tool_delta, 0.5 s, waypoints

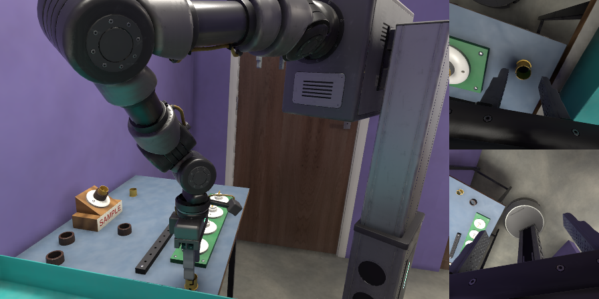R 188 -31 1231, 0 100 0, 85 0 53, 110. L -52 397 523, 0 100 -1, -11 -1 -99, 46. Camera 453, 1 26 97, 100 -4 0

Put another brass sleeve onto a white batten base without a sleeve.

R500500500 L499499533500500500500
